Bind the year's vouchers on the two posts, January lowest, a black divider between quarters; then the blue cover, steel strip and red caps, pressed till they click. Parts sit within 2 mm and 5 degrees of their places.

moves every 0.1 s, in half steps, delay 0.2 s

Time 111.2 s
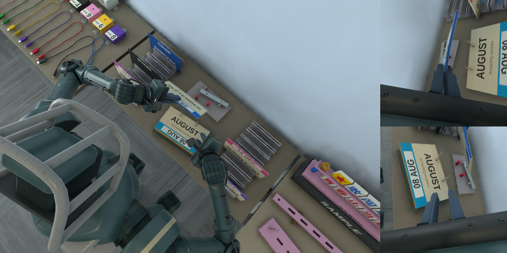C570 R519722319487573567556450566020e539729227 L499712352578559520456574449005e399710381

R559490412469504523500 L517520449530494474500e507594410
R557492412469504523500e521444437 L501522466532494475500e464576418
R556492415469504523500e525420424 L489530477532496475500e434558432
R551490424472504520500e520420433 L481538481532496475500e422538449
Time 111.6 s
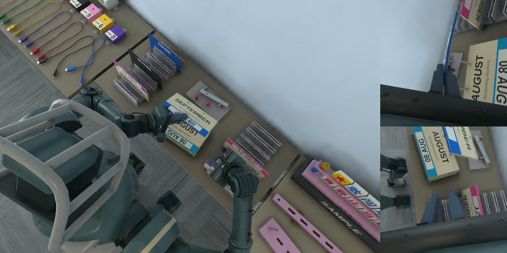C570 R533719300475583549565477573020e544721215 L505716338587538533473590466005e409732364

R536490443480504516500e510446457 L479542482529498478500e419530447
R521492463488502511500e504466474 L479540482523498482500e428520451
R510496482e503480486 L476528484515498488500
R504500495497500501500 L477512486
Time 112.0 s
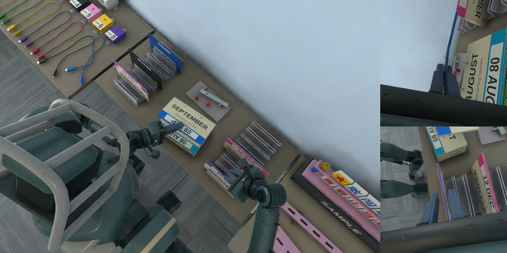C570 R542717285464586535569499573020e548706202 L501725333590515540489598486005e394742350

L486502491
R499500502
L500500500501500498500
hold
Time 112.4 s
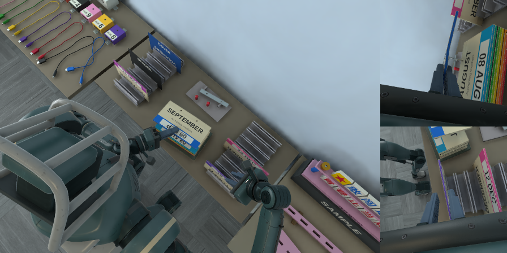C570 R543717284463587533569502573020e549703200 L498727331590510541493599490005e386743346

hold
L501506503
L501512503502500501500
L500518500
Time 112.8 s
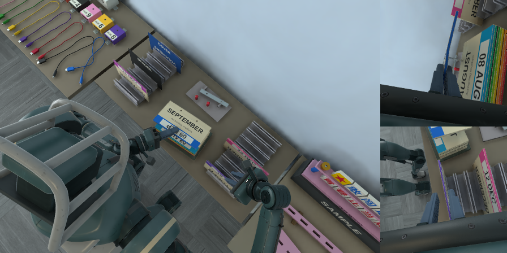C570 R543717284463587533569502573020e549703201 L498727331591510541494599490005e386743345

L500524500e484502484
L500526500e480504477
L500522500e484506478
L500520500e487506481
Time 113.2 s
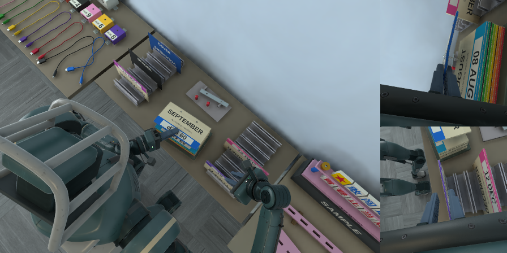C570 R543717284463587533569502573020e549703201 L498732331591510541494599491005e384743344

L500516500e489504484
L500508500e493502489
hold
hold
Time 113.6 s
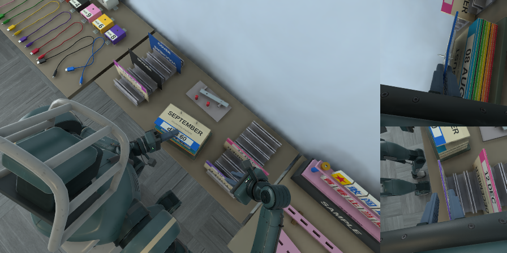C570 R543717284463587533569502573020e549703201 L498736331590510541494599491005e381745340

L500512500500500500515e493502489
L500522500e494500494
L498518499e497498501
hold
